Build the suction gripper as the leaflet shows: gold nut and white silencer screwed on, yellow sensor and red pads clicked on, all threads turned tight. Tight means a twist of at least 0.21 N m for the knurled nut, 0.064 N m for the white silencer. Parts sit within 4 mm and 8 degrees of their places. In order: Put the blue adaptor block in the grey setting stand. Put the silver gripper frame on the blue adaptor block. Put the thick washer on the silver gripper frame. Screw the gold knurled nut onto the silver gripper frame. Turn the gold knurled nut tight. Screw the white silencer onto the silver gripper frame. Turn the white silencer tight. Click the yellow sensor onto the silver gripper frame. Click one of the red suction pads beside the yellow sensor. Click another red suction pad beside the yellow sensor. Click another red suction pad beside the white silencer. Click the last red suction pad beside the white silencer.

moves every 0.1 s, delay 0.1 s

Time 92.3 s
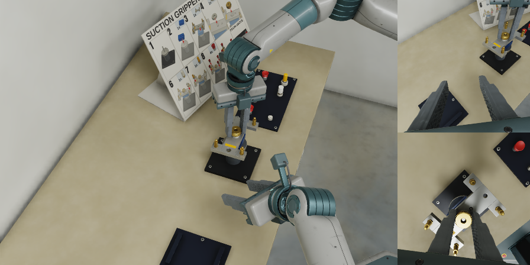C549 R527774485499600500598501518029e596699538 L523748418459568561583500556058e575708297

R502499501500531499500
R502499501500531500500
R502499501500528500500
R502499501500519500500
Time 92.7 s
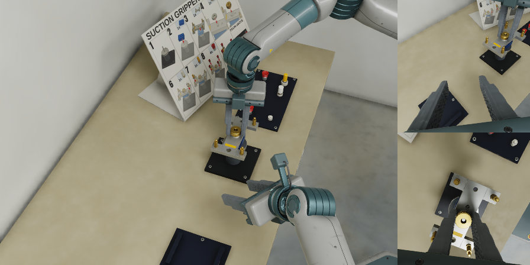C549 R527774486499600500598500482029e596698538 L523748419459568561583500556058e575708297

R502499500500510500500
hold
R501499500
hold
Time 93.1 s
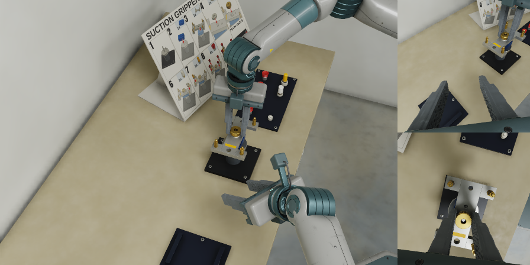C549 R527774486500600500597500474029e596697537 L523748419459568561583500556058e576709297

R501499500500501500516
R501498500500500500500
R501498500500500500518
hold
R502498501
